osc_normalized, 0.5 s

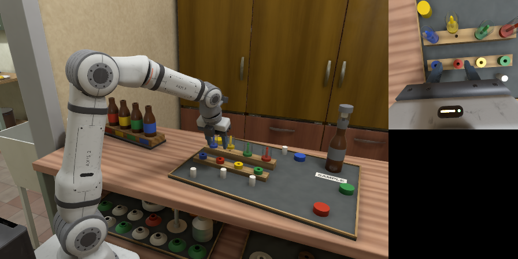R 538 -216 1230, 37 -4 -93, -13 -99 -1, 54. Base. Camera -334 -500 1662, 85 37 -38, 39 -92 -1

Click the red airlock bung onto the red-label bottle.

[-0.020, -0.068, -0.168, 0.000, 0.000, 0.000, 0.02, 0.000, 0.000, 0.000]
